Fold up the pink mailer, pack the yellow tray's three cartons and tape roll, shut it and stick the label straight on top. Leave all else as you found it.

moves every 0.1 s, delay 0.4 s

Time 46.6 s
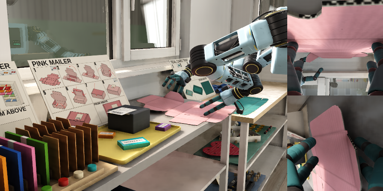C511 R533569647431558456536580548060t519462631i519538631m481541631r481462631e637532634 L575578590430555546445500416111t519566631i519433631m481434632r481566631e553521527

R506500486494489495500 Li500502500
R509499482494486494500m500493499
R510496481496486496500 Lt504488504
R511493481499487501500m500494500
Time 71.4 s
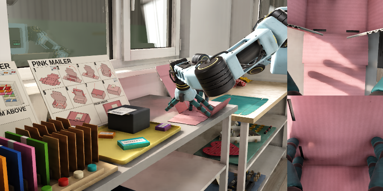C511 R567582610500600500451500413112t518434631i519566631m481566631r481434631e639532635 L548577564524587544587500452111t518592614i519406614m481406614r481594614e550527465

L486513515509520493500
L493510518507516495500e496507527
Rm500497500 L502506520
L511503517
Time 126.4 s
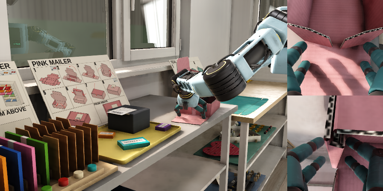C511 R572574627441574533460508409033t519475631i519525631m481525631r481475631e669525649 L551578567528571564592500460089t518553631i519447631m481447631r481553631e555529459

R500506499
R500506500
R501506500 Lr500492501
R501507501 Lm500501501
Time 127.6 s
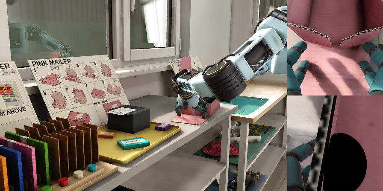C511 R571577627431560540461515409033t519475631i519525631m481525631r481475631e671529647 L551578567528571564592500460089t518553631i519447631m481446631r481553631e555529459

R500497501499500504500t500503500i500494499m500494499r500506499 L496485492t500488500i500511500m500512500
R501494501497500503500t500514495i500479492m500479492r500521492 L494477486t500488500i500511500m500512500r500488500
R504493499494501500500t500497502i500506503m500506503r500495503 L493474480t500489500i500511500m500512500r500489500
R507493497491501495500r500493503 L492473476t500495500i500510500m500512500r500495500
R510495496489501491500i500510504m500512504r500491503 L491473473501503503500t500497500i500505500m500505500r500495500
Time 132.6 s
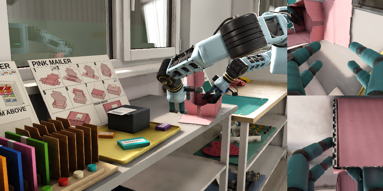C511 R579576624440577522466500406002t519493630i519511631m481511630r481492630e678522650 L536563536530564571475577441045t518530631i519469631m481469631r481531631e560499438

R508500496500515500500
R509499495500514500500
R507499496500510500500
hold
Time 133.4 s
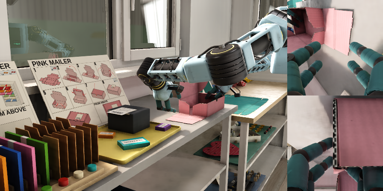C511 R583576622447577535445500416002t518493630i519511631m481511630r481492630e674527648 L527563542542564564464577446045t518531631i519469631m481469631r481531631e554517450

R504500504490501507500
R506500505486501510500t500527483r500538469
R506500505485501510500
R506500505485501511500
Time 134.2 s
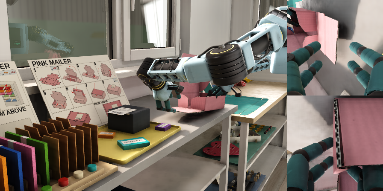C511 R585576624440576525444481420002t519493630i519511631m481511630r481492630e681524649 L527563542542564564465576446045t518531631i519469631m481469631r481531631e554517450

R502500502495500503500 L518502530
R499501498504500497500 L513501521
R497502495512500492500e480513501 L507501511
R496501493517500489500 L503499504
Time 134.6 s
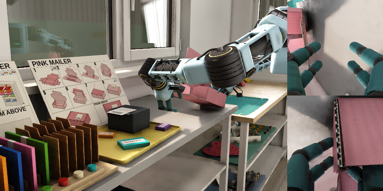C511 R586577625431571513447461425002t519493630i519511631m481511630r481492630e690518649 L530563547543564563464576446045t518531631i519469631m481469631r481531631e554519452

R496501492519500487500 L503498503
R496501492519500486500t500526484 L504498505
R496502492518500486500 L506498508501500500500
R497502494518500487500 L508499511502500499500
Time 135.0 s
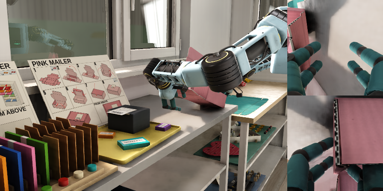C511 R585577625433573516445467423002t519493630i519511631m481511630r481492630e689518649 L534564554544565563464576447044t518531631i519470631m481469631r481531631e553522456

R498502495517499487500m500463471r500540468 L510501513503500498500
R499503496517499488500 L513502516504500497500i500498500
R499503497516499488500m500466472r500543466 L515502520505500497500i500497499
R500503497516499489500m500467474 L517501524507500496500
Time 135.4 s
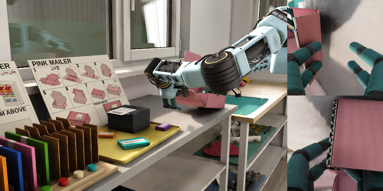C511 R584577623444576532442492419002t519493630i519511631m481508630r481490631e679525649 L535564556544564563464577447043t518531631i519471631m481469631r481531631e552523457

R500503498514499490500 L518502525508500495500i500496500m500497500
R501503499510499493500 L514502518i500499501
L508501510
Li500501500m500499500
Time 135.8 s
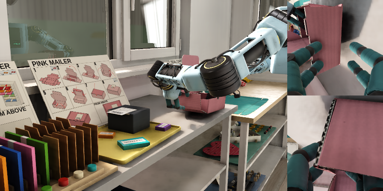C511 R583577622454576546443515419002t519492631i519510630m481507629r481488631e668530646 L539564561546559566466581451043t518531631i519471631m481471631r481531631e553526459

hold
hold
hold
Rt500527482m500468475r500544464 L504494503
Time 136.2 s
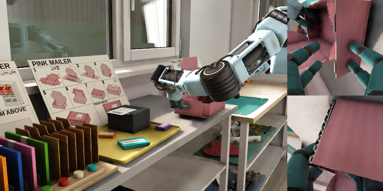C511 R583577622459574553444526421002t519492631i519510630m481506629r481487632e662533644 L543565567548553570469585456046t518531631i519468631m481469631r481531631e554530462

L507487505
L510482508500501500500
L511482509e495495503
L512483511r500497499e495496504
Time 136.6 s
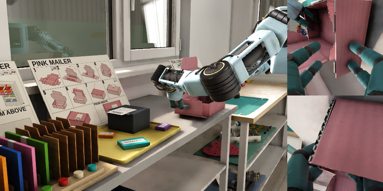C511 R583577622459574553444526421002t519492631i519510630m481506629r481487632e662533644 L543565567548553570469585456045t518531631i519469631m481469631r481531631e554530462

L513485512r500496499
Rm500468476r500544463 L514487513
L514489514
L515491515r500497500
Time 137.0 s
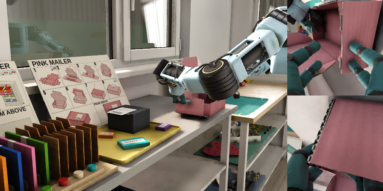C511 R583577622459574553444526421002t519492631i519510630m481506629r481487632e662533644 L546559570548554569469584456045t518531631i519469631m481469631r481533631e553529463

L515493516
L515494517r500494500
Rt499528482i500461469m500470477r500545462 L515496517
L515499518r500491499
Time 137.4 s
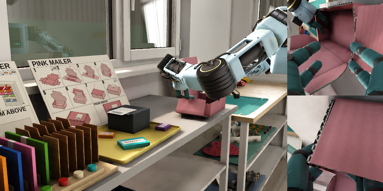C511 R583577622459574554444526421002t519492631i519510630m481506629r481487632e662533644 L550555574548554569469584456045t518531631i519469631m481469631r481533631e551528464

Ri500461470m500471479 L515501518r500489499
L515502519r500487499
L514503517r500495499
L510502512r500502500
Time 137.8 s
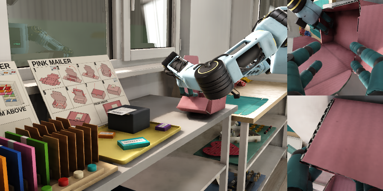C511 R584577622460574553444526422002t519491631i519510629m481505628r481486632e662533644 L555554579548554569469584456045t518531631i519469631m481469631r481537632e551529468

Lr500505500
hold
hold
L493495482500498500500t500494499i500506500m500506500r500494500
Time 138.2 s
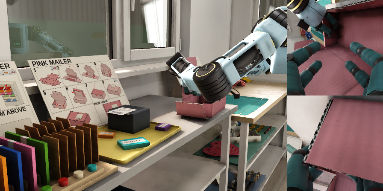C511 R584577622459574554444527421002t519491631i519510629m481506629r481487631e662533644 L559554586549553569469585456045t518531631i519469631m481469631r481526631e550532473

L485490465500495500500t500488499i500512500m500512500r500489500
L479487451500493500500t500488500i500512500m500512500r500489500e506476450
Ri500462472r500545462 L477489448501494500500t500489500i500512500m500512500r500489500e508472449
L476494448500495500500t500498499i500504499m500504499r500496499
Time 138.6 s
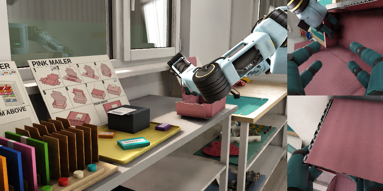C511 R584577622459574554444527421002t519491631i519510629m481506629r481487631e662533644 L560554586549553569469585456045t518531631i519469631m481469631r481530631e551532474

L475500450t500494498i500510497m500510497r500490497
L475505451499498500500t500499500i500502500m500501500r500499500
L475510454t500495499i500508498m500507498r500493498
Rr500545461 L478516460499500500500t500500502i500499502m500499502r500501502
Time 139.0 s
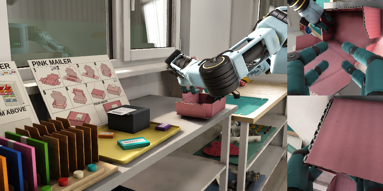C511 R584577622459574554444527421002t519491631i519510629m481506629r481487631e662533644 L553551571543553573472585455018t518517631i519483631m481482631r481518631e552526460

L482522467499501501500t500499499i500503499m500504499r500497499
L488529477498501501500t500502501i500497501m500497501r500503501
Rm500470480r500545460 L493533485t500501501i500498501m500498501r500502501
L497534494
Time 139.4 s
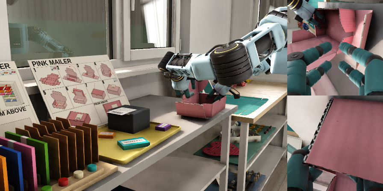C511 R584577622459574554444527421002t519491631i519510629m481506629r481487631e662533644 L544553554541554574474584453008t518513630i519489629m481487629r481512629e556516447

L501531500499500501500m500499501
L504527506
L506524509
L507522511
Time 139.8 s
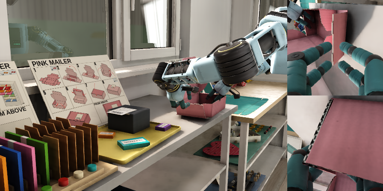C511 R584577622459574554444527421002t519491631i519510629m481506629r481488631e662533644 L540563546541555573473584452011t518515631i519487631m481486630r481514630e558515444

L507520511
L505514508
hold
hold
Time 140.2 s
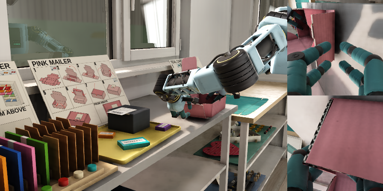C511 R584577622459574554444527421002t519491631i519510629m481506629r481488631e662533644 L541572548541555572472583452012t518515631i519486631m481486631r481515631e559521447

Ri500462473m500471481r500545459
hold
L501500501e498497500
L504502505
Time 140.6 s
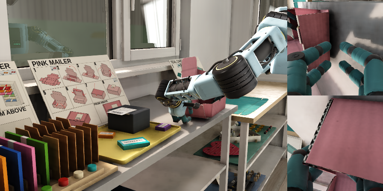C511 R584577622459574554444527421002t519491631i519510629m481506629r481488631e662533644 L542577551541556572472583452012t518515631i519486631m481486631r481515631e560525449

L506504510
L508503513
L509501514
L508495511
L507490510501500499500
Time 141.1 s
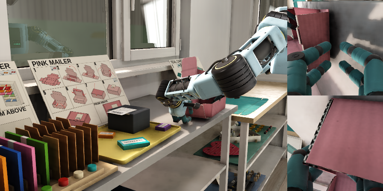C511 R584577622459574554444527421002t519491631i519510629m481506629r481488631e662533644 L543577552541556572472583452012t518515631i519486631m481486631r481515631e559525450

Rt500529481r500546458 L506486509
L506485509
L506485510501500499500
L507486511i500499500
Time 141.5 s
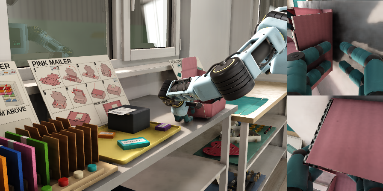C511 R584577622459574554444527421002t519491631i519510629m481506629r481488631e662533644 L545577556541556572472583452012t518515631i519486631m481486631r481515631e559527452

L507487512502500499500
L508488512
L506491508
Li500498501
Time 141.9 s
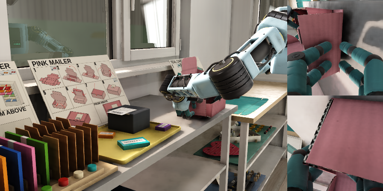C511 R584577622459574554444527421002t519491631i519510629m481506629r481488631e662533644 L547572559542555573473584453011t518515631i519487631m481486631r481515631e558526452

Rt499529481i500462474m500472482r500546457
hold
Li500497501
L500500499t500505500i500491501m500494500r500505500
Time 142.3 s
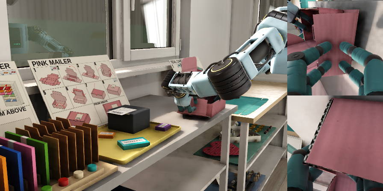C511 R584577622459574554444527421002t519491631i519510629m481506629r481488631e662533644 L549569563542553574474585454011t518515631i519487631m481486631r481515631e557527454

L495502490497500502500t500517500i500477500m500482500r500517500
L489504480493500504500t500528500i500461498m500471500r500528500
L487501475489499506500t500535500i500449493m500464500r500536500
L489494477486500508500t500530499i500450488m500468499r500532499
L493486482484500510500i500478496m500477498r500521499
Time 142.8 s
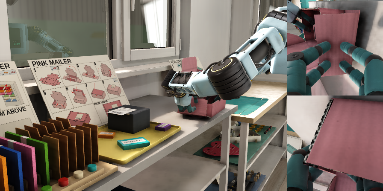C511 R584577622459574554444527421002t519491631i519510630m481507629r481488631e662533644 L549569562542553574474585454018t518517631i519483631m481483631r481517631e557527454

Rm500472483r500546456 L496480486481501511500i500501503m500488499
L500479490480500511500i500512506m500496500
L503480494480500511500r500502500
L507484500480500511500
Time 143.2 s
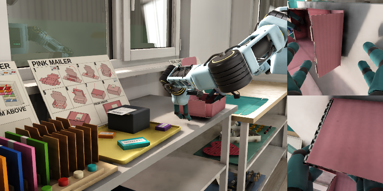C511 R584577622459574554444527421002t519491631i519510630m481507629r481488631e662533644 L545569554537565566468576444110t518556632i519430626m481446632r481554632e557521450

L511487505480500511500i500503501
L513490508480500512500
L514491509480500512500
L513495509481500511500
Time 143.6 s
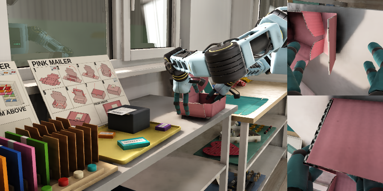C511 R584577622459574554444527421003t519491631i519510630m481507629r481488631e662533644 L544562551528583549459556428107t518560631i519437630m481439631r481560631e553516450

L512499507483500509500
L510505505486500508500
Ri500462474r500546455 L509509503488500507500
L507512501489500507500
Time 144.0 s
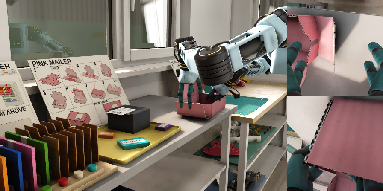C511 R584577622459574554444527421003t519491631i519510630m481507629r481488631e662533644 L548559552515595528453532418105t518560631i519439631m481439631r481561631e548519460

L507513501490500506500
L505509500493500504500
L503505500
R500502500501500499500
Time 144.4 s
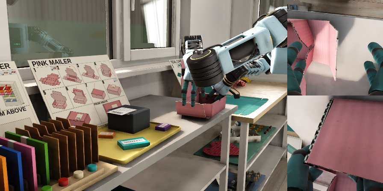C511 R584577622459574554444526421003t519491631i519510630m481507629r481488631e662533644 L551561554506599511451513414105t518560631i519439631m481439631r481561631e545522472

hold
hold
L501509500499500501500
L502519500498500501500
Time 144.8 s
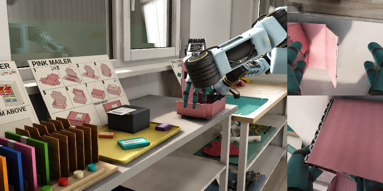C511 R584577622459574554444526421003t519491631i519510630m481507629r481488631e662533644 L552564554501600503451504413105t518560631i519439631m481439631r481561631e544523477

L503526500498499501500
L504525501498499501500
L507518508
Ri500463475m500473484 L510510515
L512504520
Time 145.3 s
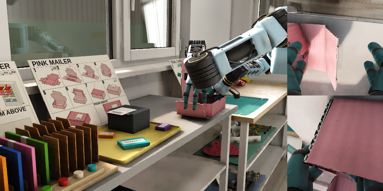C511 R584577622460574554444526421003t519491631i519510630m481507629r481488631e662533644 L552567554501600502451503413105t518560631i519439631m481439631r481561631e544524478

L513501522
L512500522
L512500521
L512500520i500497499
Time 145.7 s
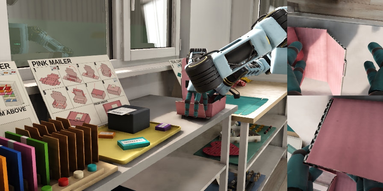C511 R584577622460574554444526421003t519491631i519510630m481507629r481488631e662533644 L554574556500600500452500413105t518560631i519439631m481439631r481561631e546527480

L511500518
L508500513i500496499
L503500504
L495500489e497495489
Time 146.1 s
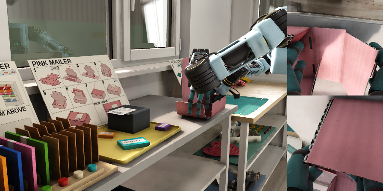C511 R584577622460574554444526421003t519491631i519510630m481507629r481488631e662533644 L558574563500600500452500413102t518560631i519442632m481439631r481561631e546529489

L487499476500500500500i500497500
L482499466
L480499464500500501500
L478499473501500503500i500501500
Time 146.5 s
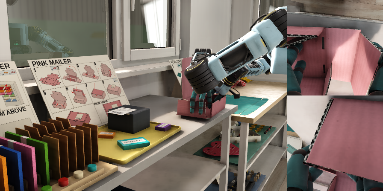C511 R584577622460574554444526421003t519491631i519510630m481507629r481488631e662533644 L561574568500600500452500413105t518561631i519440631m481439631r481561631e547530494

L476500486503500507500i500502500
L473500500505500510500
L473500509507500513500
L474500514507500513500i500501500
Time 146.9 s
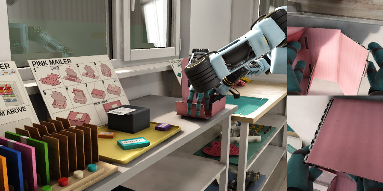C511 R584577622460574554444526421003t519491631i519510630m481507629r481488631e662533644 L556574559500600501452500412107t518561631i519437631m481439631r481561631e545528483

L480501517507500512500
L491501520505500509500
L502501521
L510500522
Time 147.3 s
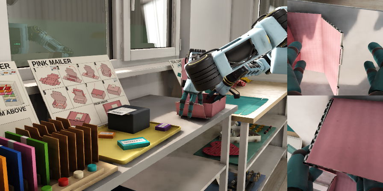C511 R584577622460574554444526421003t519491631i519510630m481507629r481488631e662533644 L547574557490599506452500412105t518561631i519439631m481439631r481561631e545525478

L512500522
L512500521
L512501520m500498499
L511500519m500496498
